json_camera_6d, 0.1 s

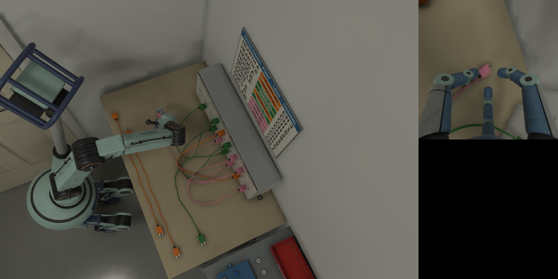R -226 -108 1546, -37 -35 86, 65 -76 -3, 40, tips 0 -28 146, 24 14 147, -24 14 147. Base. Camera 1478, 8 -35 -93
{"arm": {"position": [-0.226, -0.108, 1.546], "rotation": [-0.664, -0.544, -0.513, 0.648, -0.761, -0.033], "gripper": 0.040, "thumb": [0.000, -0.028, 0.146], "index": [0.024, 0.014, 0.147], "middle": [-0.024, 0.014, 0.147]}, "base": [0.000, 0.000, 0.000]}

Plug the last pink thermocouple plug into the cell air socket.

{"arm": {"position": [-0.228, -0.106, 1.553], "rotation": [-0.666, -0.546, -0.509, 0.646, -0.763, -0.027], "gripper": 0.039, "thumb": [0.000, -0.028, 0.146], "index": [0.024, 0.014, 0.147], "middle": [-0.024, 0.014, 0.146]}, "base": [0.000, 0.000, 0.000]}
